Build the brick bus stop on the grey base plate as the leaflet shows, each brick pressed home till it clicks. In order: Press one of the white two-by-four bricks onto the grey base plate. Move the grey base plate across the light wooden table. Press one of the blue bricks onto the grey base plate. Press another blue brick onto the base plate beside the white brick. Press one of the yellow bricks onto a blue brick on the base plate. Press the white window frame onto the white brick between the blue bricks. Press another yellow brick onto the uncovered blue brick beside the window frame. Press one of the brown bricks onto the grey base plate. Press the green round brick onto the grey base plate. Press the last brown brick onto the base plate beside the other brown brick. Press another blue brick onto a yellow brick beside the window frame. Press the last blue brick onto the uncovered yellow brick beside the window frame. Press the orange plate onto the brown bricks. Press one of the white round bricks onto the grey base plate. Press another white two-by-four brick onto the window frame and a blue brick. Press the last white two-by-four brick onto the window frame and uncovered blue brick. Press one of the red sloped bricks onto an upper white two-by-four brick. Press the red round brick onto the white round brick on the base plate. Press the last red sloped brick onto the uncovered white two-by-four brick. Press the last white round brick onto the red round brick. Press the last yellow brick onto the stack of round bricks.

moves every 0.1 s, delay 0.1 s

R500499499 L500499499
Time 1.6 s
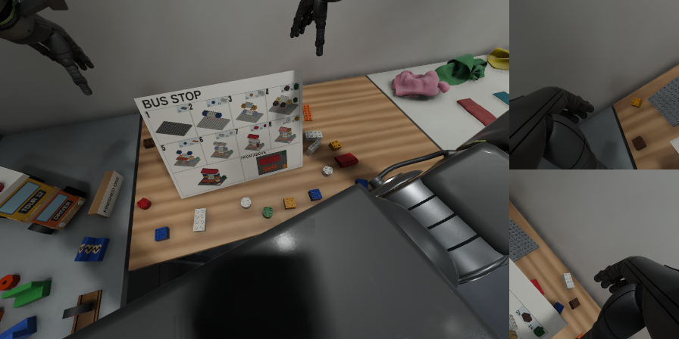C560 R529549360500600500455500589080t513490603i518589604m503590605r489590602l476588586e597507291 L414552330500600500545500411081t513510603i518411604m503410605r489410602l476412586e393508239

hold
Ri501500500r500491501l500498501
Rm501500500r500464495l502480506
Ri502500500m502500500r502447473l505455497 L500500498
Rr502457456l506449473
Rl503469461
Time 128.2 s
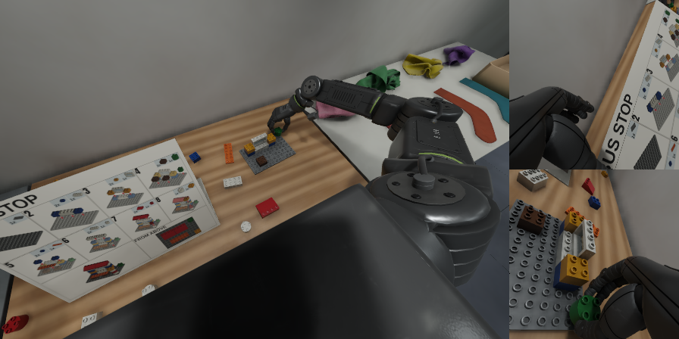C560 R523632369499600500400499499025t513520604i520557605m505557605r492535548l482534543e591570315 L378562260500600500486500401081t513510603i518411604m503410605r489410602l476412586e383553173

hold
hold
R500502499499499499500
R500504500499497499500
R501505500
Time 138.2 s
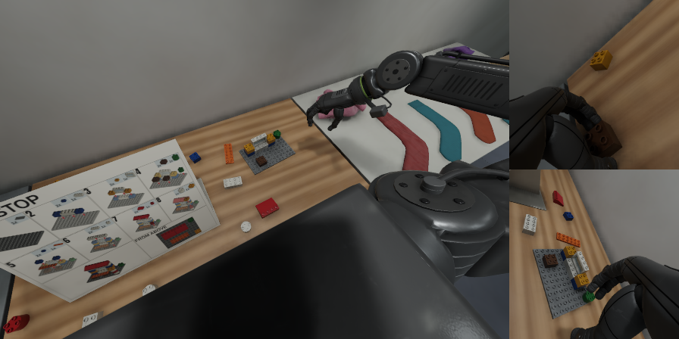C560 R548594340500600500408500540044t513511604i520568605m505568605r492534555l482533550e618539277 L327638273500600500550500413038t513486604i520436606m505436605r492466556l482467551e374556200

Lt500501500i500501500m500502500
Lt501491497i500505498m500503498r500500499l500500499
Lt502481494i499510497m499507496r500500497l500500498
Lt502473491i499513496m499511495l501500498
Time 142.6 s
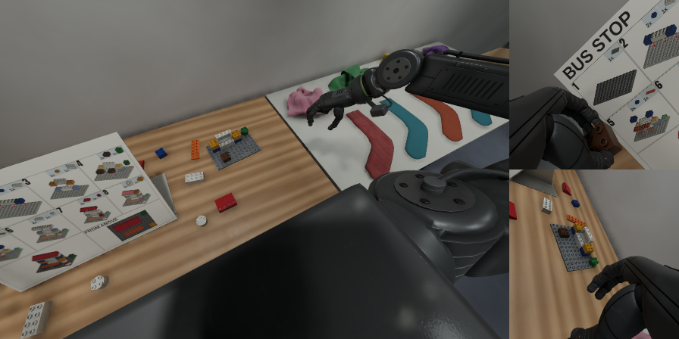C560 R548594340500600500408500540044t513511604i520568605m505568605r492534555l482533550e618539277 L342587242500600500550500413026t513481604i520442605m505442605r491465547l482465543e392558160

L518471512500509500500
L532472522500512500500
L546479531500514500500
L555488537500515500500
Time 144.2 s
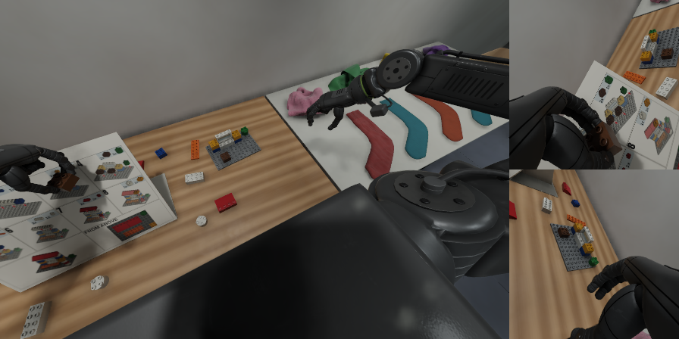C560 R548594340500600500408500540044t513511604i520568605m505568605r492534555l482533550e618539277 L405577286499600500490500401026t513481604i520442605m505442605r491465547l482465543e375546192

L563499542501516499500
L562500542501516499500
L562501542501516499500e509488573
L562503542501517499500e515489573
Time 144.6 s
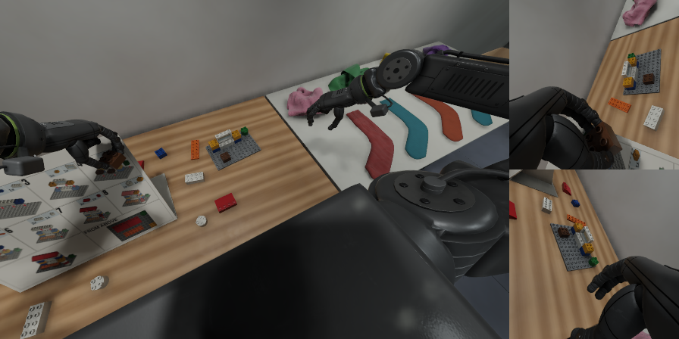C560 R548594339500600500408500540044t513511604i520568605m505568605r492534555l482533550e618539276 L424577299499600499472499404026t513481604i520442605m505442605r491465547l482465543e373542214

L561509542501517500500
L559517542501517500500
L555527541501516500500
L551535540501516499500
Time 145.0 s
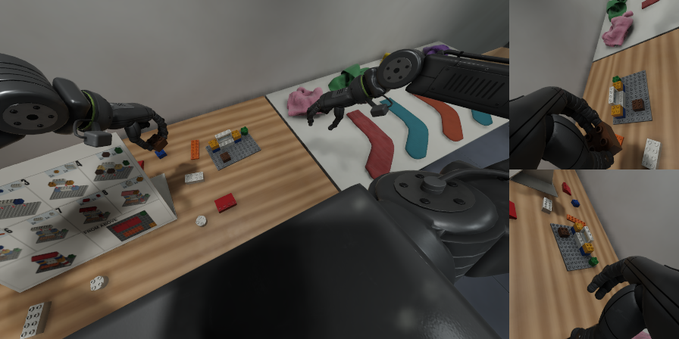C560 R548594339500600500408500540044t513511604i520568605m505568605r492534555l482533550e617539276 L443580313499600499455499411026t513481604i520442605m505442605r491465547l482465543e378539237

L548541539501516499500e530520555
L547544538501516499500e533524552
Re500500501 L546546537501516499500e537525549
L546546537501516500500
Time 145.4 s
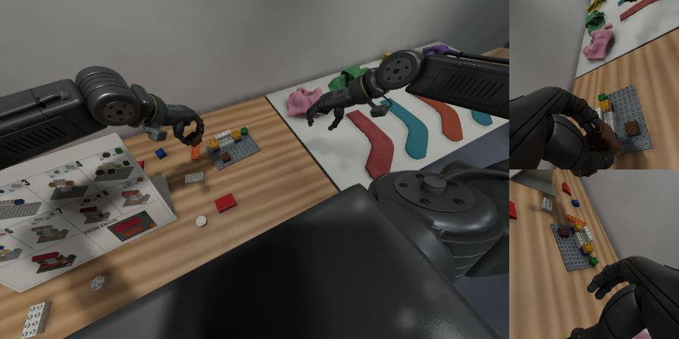C560 R548594339500600500408500540044t513511604i520568605m505568605r492534555l482533550e617539276 L459593325500600499440499420026t513481604i520442605m505442605r491465547l482465543e388545255

L545547537501516500500
L545546538501516500500
L543548536501516500500
L541551534501516499500
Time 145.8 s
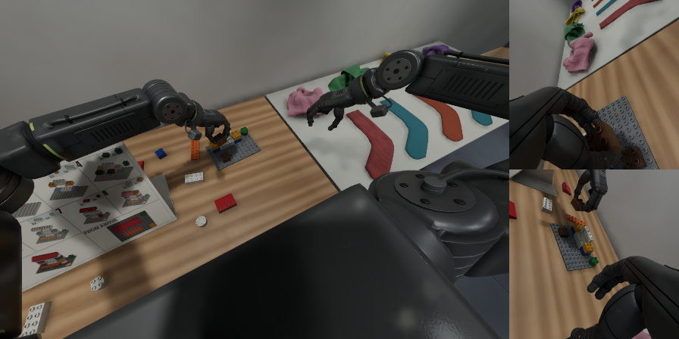C560 R548594339500600500408500540044t513511604i520568605m505568605r492534555l482533550e617539276 L471605336500600499428499430026t513481604i520442605m505442605r491465547l482465543e401554269

L533554527502516499500
L524556520502514499500
L514550511502511500500
L506541505501507500500e523523505
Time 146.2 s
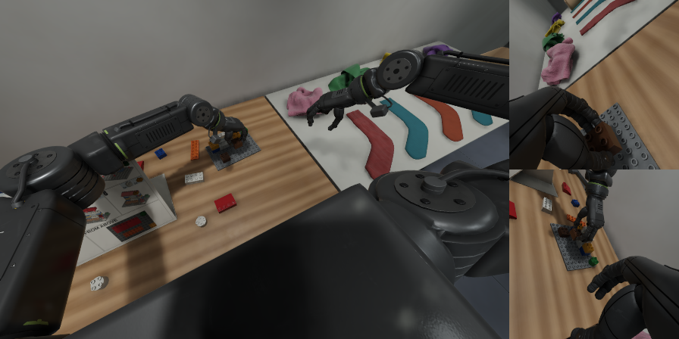C560 R548594339500600500408500540044t513511604i520568605m505568605r492534555l482533550e617539276 L483624346501600499416500445026t513481604i520442605m505442605r491465547l482465543e416566277

L502526501501504500500e513514502
L500514500
hold
hold
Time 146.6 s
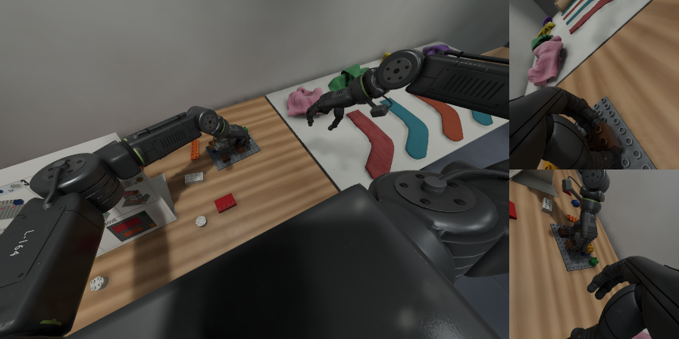C560 R548594339500600500408500540044t513511604i520568605m505568605r492534555l482533550e617539276 L484632347501600499414500449026t513481604i520442605m505442605r491465547l482465543e421572278

hold
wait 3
L498499499
hold
hold
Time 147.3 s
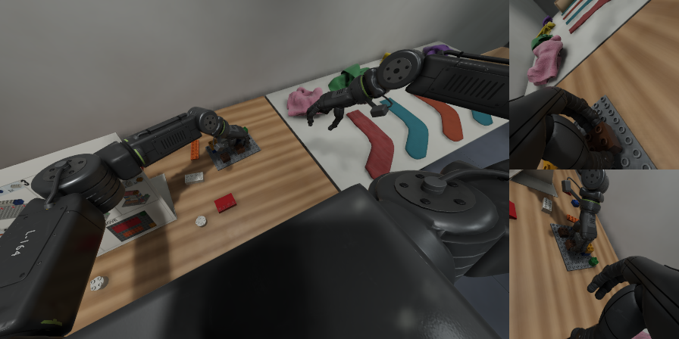C560 R548594339500600500408500540044t513511604i520568605m505568605r492534555l482533550e617539276 L484633347500600500414500449026t513481604i520442605m505442605r491465547l482465543e421573278

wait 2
L500501499500499500500
L500503499499497500500
L500504499
L500504498
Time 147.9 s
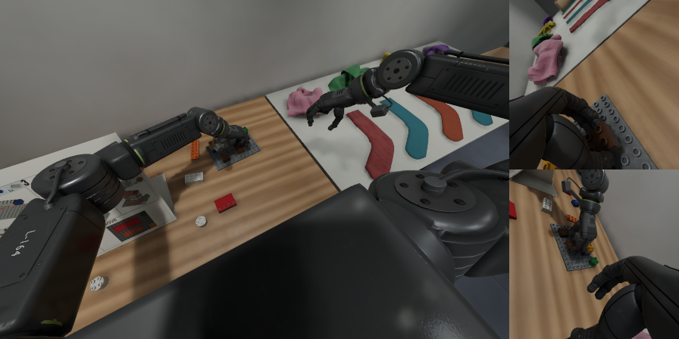C560 R548594339500600500408500540044t513511604i520568605m505568605r492534555l482533550e617539276 L484633347500600500414500449026t513481604i520442605m505442605r491465547l482465543e421573278

L500503498
L500503498
L500504499
L499506499
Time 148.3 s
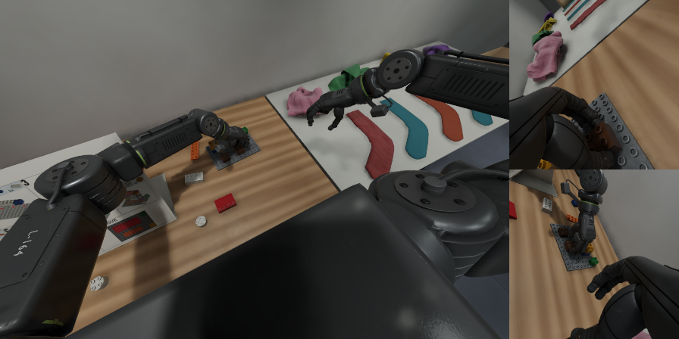C560 R548594339500600500408500540044t513511604i520568605m505568605r492534555l482533550e617539276 L484634347500600499415500447026t513481604i520442605m505442605r491465547l482465543e422573278

hold
hold
hold
L499508499t503471489i499515495m499512496r500499500
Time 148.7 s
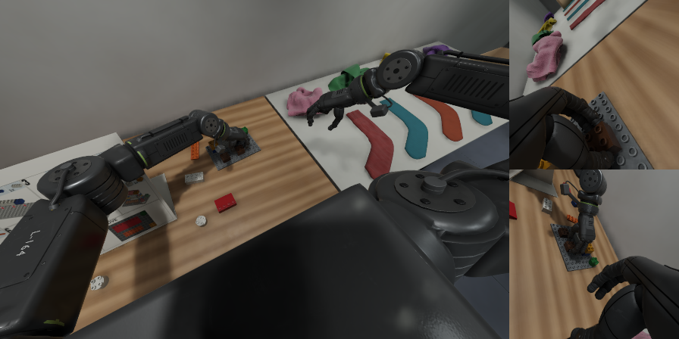C560 R548594339500600500408500540044t513511604i520568605m505568605r492534555l482533550e617539276 L484635348501600499415500447026t513481604i520442605m505442604r491465547l482465543e422574278

L499511499t504468488i498517495m499514496
Lt504468487m499514495
hold
hold
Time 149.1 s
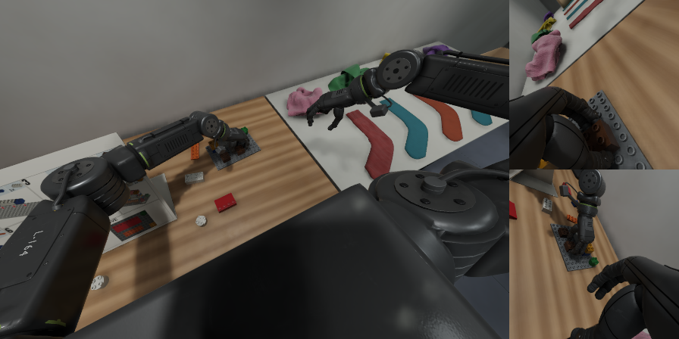C560 R548594340500600500408500540044t513511604i520568605m505568605r492534555l482533550e617539277 L484636348501600499415500447026t513480604i519443605m505442604r491464547l482465543e423575278

hold
L500503499t502483495i499509498m500507498
L500500499t500501500i500501500m500501500
L499499499i500499500m500499500
L499497498t500501500i500498500m500498500
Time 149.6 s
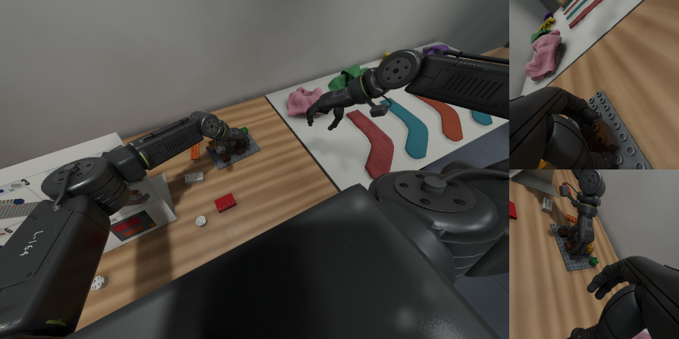C560 R548594339500600500408500540044t513511604i520568605m505568605r492534555l482533550e617539276 L484636348501600499415500447028t513483604i519442605m505442605r491464547l482465543e423575278

L499491498501500501500t500501500i500497500m500498500
L500485498t500501500i500497500m500497500
L500480498t500504500i500495500m500495500r500500501l500500501
L500480498501500500500r500502505l501502503
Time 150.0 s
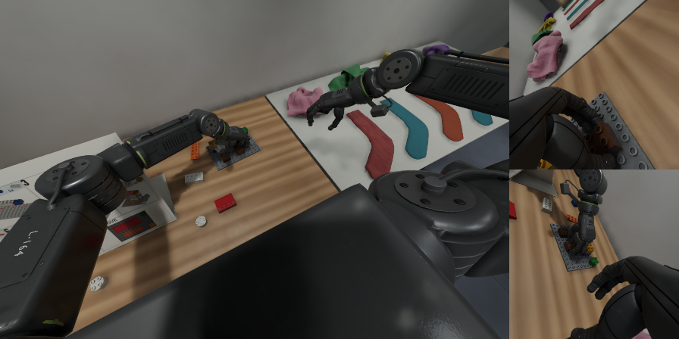C560 R548594339500600500408500540044t513511604i520568605m505568605r492534555l482533550e617539276 L484634347500600499415499447033t513484604i519439605m505438605r491464547l482465543e422573278

L499485499t500502500r500501504l500502504
Ll500501502
L500496499r500500502l500500501
Ll501500501
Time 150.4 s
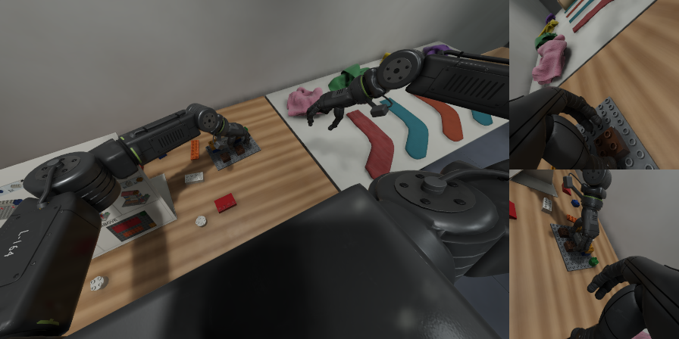C560 R548594339500600500408500540044t513511604i520568605m505568605r492534555l482533550e617539276 L484629347500600500415500447039t512487604i519435605m505435605r491465551l482467547e420571278

Lr500500502
Lr500500502l500500501
Lt500497500i500503500m500502500r500501503l500500503
Lt500495500i500505500m500504500
Lr500500501
Lt500496500i500505500m500504500
